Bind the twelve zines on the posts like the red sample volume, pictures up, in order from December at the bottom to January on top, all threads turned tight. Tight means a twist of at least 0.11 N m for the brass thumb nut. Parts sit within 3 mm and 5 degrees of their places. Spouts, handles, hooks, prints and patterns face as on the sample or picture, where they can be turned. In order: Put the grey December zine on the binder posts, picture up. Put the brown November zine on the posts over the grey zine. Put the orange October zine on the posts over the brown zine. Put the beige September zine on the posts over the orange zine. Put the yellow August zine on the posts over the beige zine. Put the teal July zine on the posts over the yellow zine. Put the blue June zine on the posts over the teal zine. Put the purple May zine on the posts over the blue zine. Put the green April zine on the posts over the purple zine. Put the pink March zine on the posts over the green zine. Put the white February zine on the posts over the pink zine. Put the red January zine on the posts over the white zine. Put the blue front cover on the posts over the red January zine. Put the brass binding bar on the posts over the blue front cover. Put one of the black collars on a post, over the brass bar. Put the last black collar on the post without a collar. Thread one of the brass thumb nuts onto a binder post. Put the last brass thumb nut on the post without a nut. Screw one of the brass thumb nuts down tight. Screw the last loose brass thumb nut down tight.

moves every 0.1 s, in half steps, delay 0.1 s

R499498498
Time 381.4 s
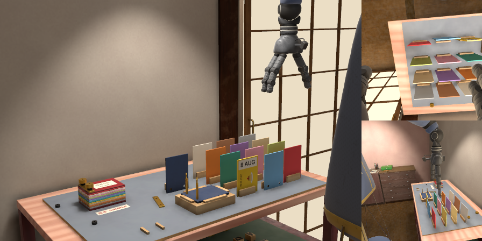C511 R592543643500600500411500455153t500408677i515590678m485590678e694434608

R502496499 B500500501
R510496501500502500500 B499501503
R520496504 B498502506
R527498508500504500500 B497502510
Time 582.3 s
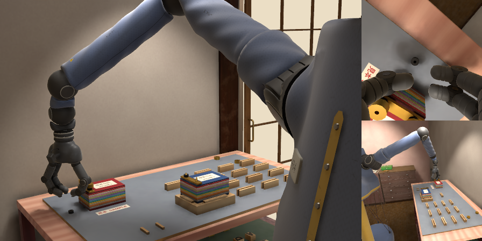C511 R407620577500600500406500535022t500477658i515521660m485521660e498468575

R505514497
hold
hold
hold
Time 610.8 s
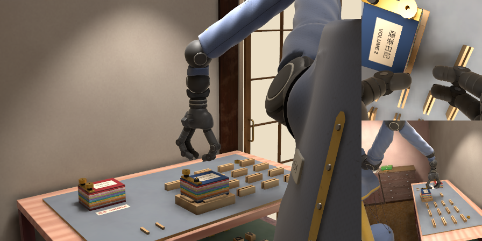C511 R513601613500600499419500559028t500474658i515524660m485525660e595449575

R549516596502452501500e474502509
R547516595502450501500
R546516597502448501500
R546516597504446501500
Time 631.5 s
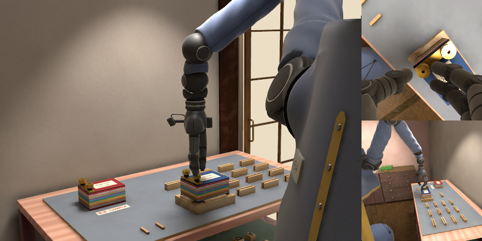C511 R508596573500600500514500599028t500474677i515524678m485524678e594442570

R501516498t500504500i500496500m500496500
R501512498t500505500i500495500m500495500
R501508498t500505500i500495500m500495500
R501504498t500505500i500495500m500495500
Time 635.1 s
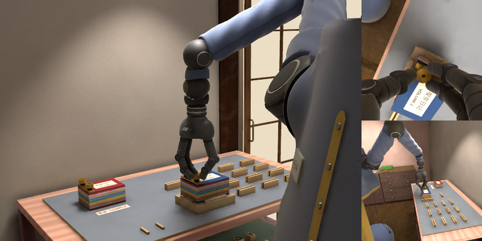C511 R508600573500600500425500566015t500480676i515517678m485517678e604461580

R501496498500552500500t500498500i500503500m500503500
Rt500496500i500504500m500505500
R501498498t500495500i500505500m500505500
Ri500505500m500504500
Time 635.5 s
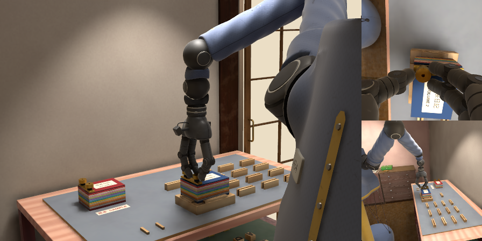C511 R508600573500600500442500581023t500476677i515521678m485522678e604462580

R501498498500494500500i500503500
R501496498502464501500
R501496498502428501500m500501500
R502496499500406500500
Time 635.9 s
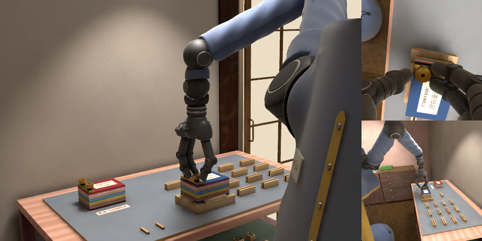C511 R508599573499600500423499564028t500474677i515524678m485524678e604461579

R502496501500402500500
R502496501500402500500e496498501
R500496500502402501500
R500498500502402501500
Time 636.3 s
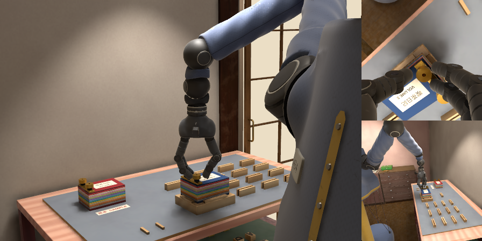C511 R509599574500600500400500497028t500474677i515524678m485524678e604459578

R501496498500402500500
R498496499500402500500
R498496499502402501500
R500496500502402501500
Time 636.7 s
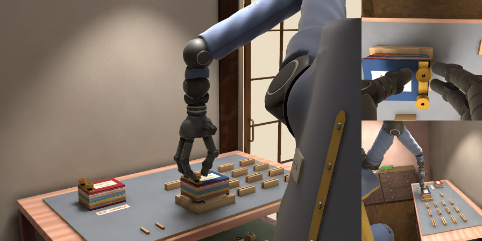C511 R508599574500600500426500432028t500474677i515524678m485524678e602456577

R500496500500402500500
R498496499500404500500
R499498498500404500500e494498500
R499498498502402501500
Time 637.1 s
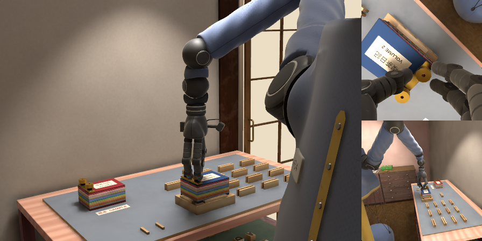C511 R508599574500600500488500401028t500474677i515524678m485524678e600454576

R499498498502402501500
R499496498500402500500
R499498498500402500500
R499498498499402502500
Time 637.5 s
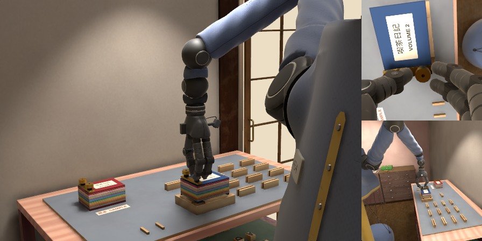C511 R508599574500600500556500417028t500474677i515524678m485524678e598451575

R499498496501402502500
R499498496502402501500
R499498496502402501500
R499498496500402500500e493498502
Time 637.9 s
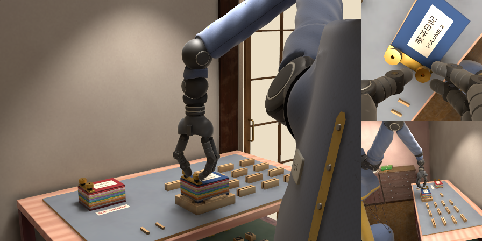C511 R507599574500600500597500474028t500474677i515524678m485524678e597449574

R501498496500402500500
R501498496500402500500
R501498496500402500500
R501498496500402500500
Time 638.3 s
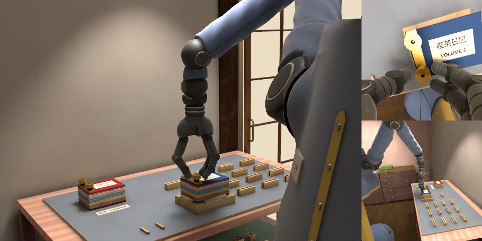C511 R507599573500600500586500552028t500474677i515524678m485524678e595447574

R503498497499404502500
R503498497499404502500t500505500i500496500m500496500
R503498497502402501500
R503500497502410501500t500505500i500496500m500496500
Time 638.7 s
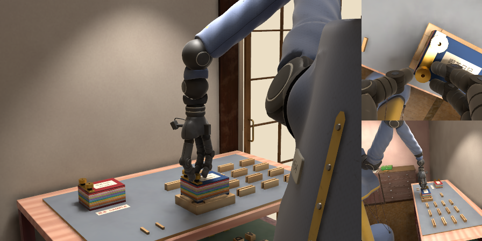C511 R508599573500600500540500592022t500477677i515522678m485522678e593444572

R501498496500446500500t500501500i500496500m500496500
R501498498500490500500t500502499i500499500m500499500
R500498500500540500500t500506498i500496499m500496499
R501498498500578500500t500507498e509520513
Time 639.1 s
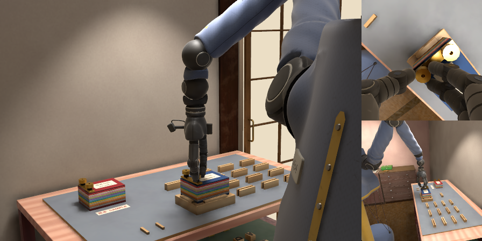C511 R508600573500600500536500593017t500479676i515519678m485518677e593444572

R498496499500596500500t500508498i500496499m500496499
R500498500500598500500t500508497i500495498m500496498
R500498500500598500500t500509497i500494498m500495498
R500496500500598500500t500509496i500494498m500494498
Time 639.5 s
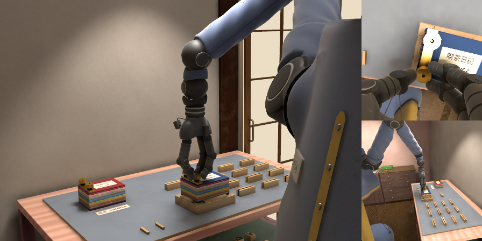C511 R507600573500600500584500555015t500481676i515518677m485517677e595447574

R502496501500598500500t500510496i500493498
R502496501500598500500m500493498
R502496501500598500500t500510496
R502496501500598500500
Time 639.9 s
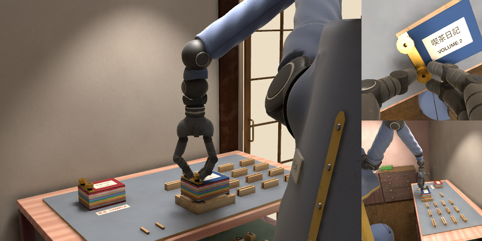C511 R507600574500600500599500487014t500481676i515517677m485517677e597449575

R502496501500598500500
R502496499500598500500
R502496499500598500500e507520511
R502496499498598499500
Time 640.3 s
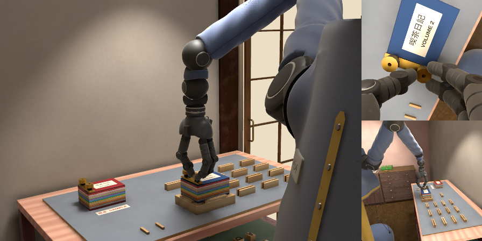C511 R508600574500600500566501425014t500481676i515517677m485517677e598452576

R502496499498598499500t500509497i500495498m500494498
R502496499500598500500
R503496497501598498500
R503496497500598500500
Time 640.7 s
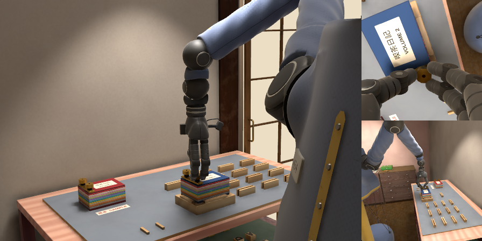C511 R508600574500600500501500400014t500481676i515518677m485517677e600454577

R501496498500598500500m500495498
R501496498500598500500
R501496496500598500500
R501496496500598500500e508520509
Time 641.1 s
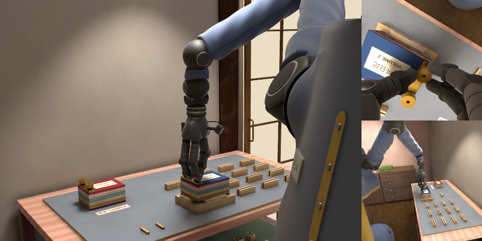C511 R508600574500600500435500424014t500482676i515518677m485518677e601456577

R501496496498598499500
R501496496498598499500
R501496496500598500500
R501496496500598500500t500507497
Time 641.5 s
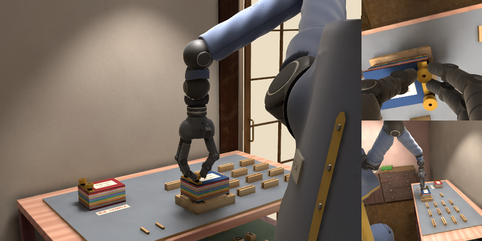C511 R509600574500600500401500484014t500482676i515518677m485518677e603459578

R499496496500598500500
R499496496500598500500
R499496496500598500500t500504499i500497499m500497499
R499496498500598500500t500501500i500501500m500500501
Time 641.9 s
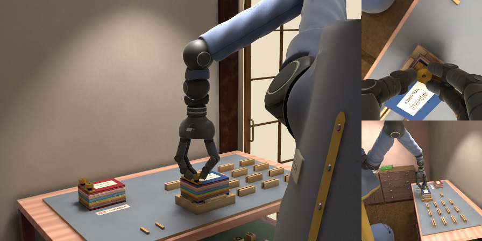C511 R508600573500600500415500553014t500481676i515518677m485518677e604460579

R499496498500584500500t500499500i500502500m500502500e503518509
R501498498500548500500t500498500i500503500m500503500
R501498498t500497499i500504500m500504499
Rt500497500i500504500m500504500
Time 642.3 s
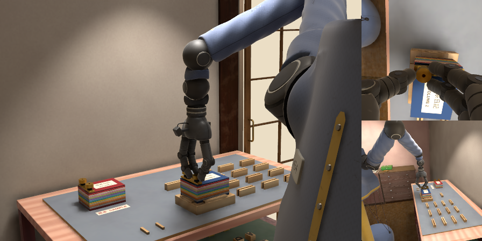C511 R508600573500600500442500581021t500478676i515522678m485521677e604462580

Rt500497500m500502500
R501496498500484500500t500497500m500502500
R501496498500448500500
R502496499500418500500t500498500
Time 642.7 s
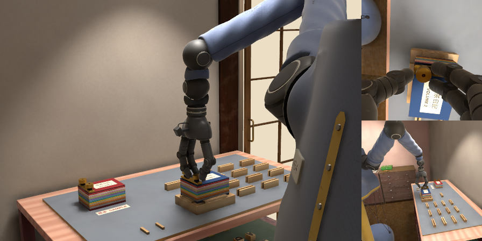C511 R508600573500600500429500571026t500475676i515524678m485523677e604462580

R502496501500404500500m500501500
R502496501500402500500m500501501
R500498500500404500500
R500498500500404500500
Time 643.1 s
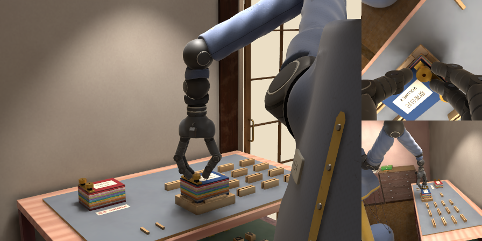C511 R509599574500600500400500509028t500474676i515524678m485525678e603459579

R500496500502402501500
R500496500502402501500e498496499
R501496498500404500500
R500496500500404500500
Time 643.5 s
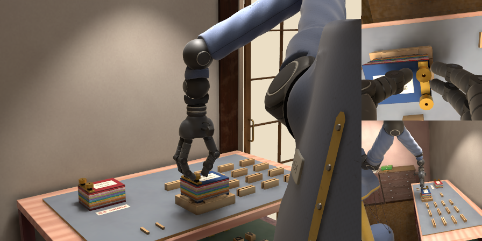C511 R508599574500600500419500442028t500474676i515524678m485525678e602457578

R500496500500402500500
R498496499500402500500
R499496498502404501500
R499498498502404501500
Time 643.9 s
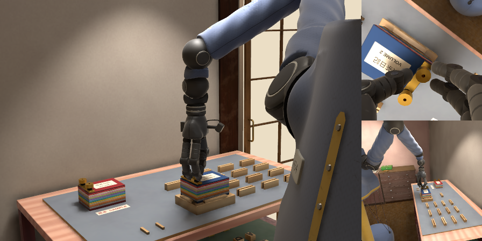C511 R508599574500600500476500403028t500474676i515524678m485525678e600454577

R499498498500402500500
R499498498500402500500
R499496498499404502500e496498501
R499496498499404502500
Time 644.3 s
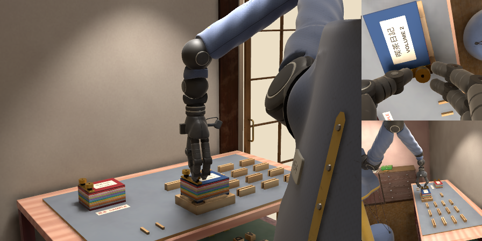C511 R508599574500600500545500411028t500474676i515524678m485525678e599452576

R499498498502402501500
R499500496502402501500
R499498496500404500500
R499498496500404500500
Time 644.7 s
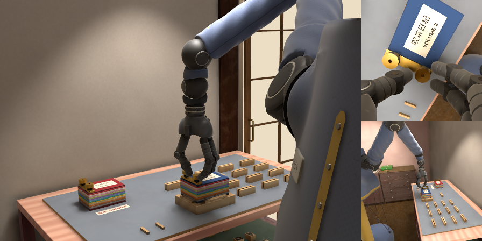C511 R507599574500600500592500461028t500474676i515524678m485525678e597450575

R501498496500402500500
R501498496499402502500
R501498496499402502500e496498499
R501498496502404501500
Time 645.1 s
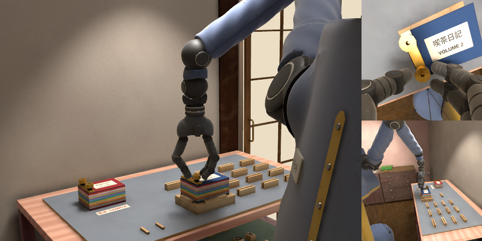C511 R507599573500600500595500531028t500474676i515524678m485525678e596448574

R501498496502404501500
R503498497500404500500t500501501m500498500
R503498497500402500500t500504501i500496501m500495500
R503498497499402502500t500505500m500495500
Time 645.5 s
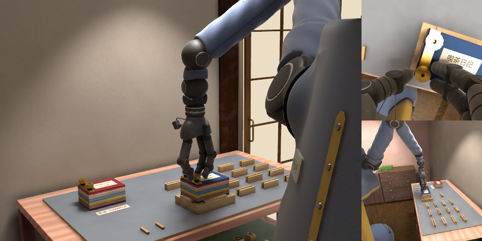C511 R508600573500600500552500585026t500475677i515523678m485523678e594445573

R503498497499424502500t500506500m500495500
R501498496500462500500t500502499i500499499m500499499
R501498498500510500500t500505498i500497499m500497499
R498498499500558500500t500508497i500494498m500495498
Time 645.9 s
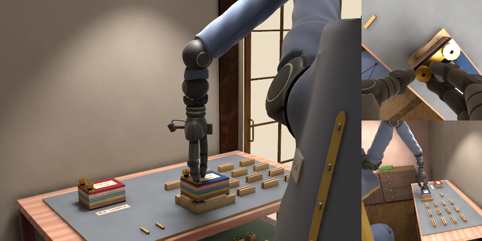C511 R508600573500600500525500597018t500479677i515521678m485519678e593444572

R498498499500588500500t500511496i500491497m500492498
R498498499500598500500e507522512
R500496500500598500500t500511496i500492497m500493498
R499496502500598500500
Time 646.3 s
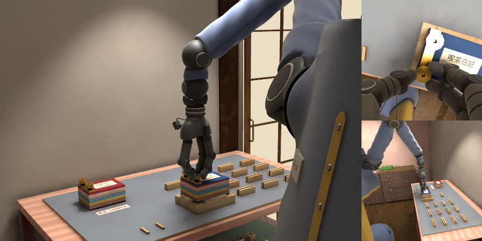C511 R507600573500600500585500553015t500481676i515519677m485516677e595447573

R499496502500598500500m500495498
R500496500501596498500i500493498
R502498501501596498500
R502498501500598500500t500509497
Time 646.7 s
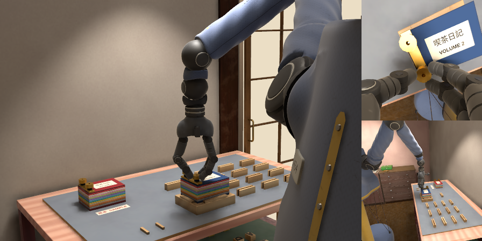C511 R507600574500600500600500495014t500481676i515519677m485517677e596449575

R502496501500598500500
R504496501500598500500
R504498501500596500500i500494498e509520511
R504498499500596500500
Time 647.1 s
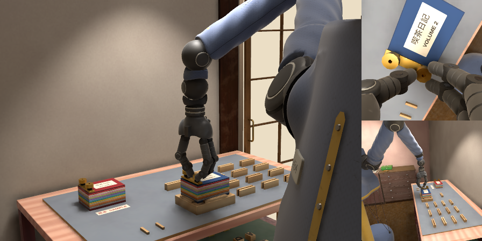C511 R507600574500600500572500431015t500481676i515519678m485517677e598452576

R504496499500598500500
R504496499498598499500
R502498499498598499500t500508497
R503498497501598498500m500495498
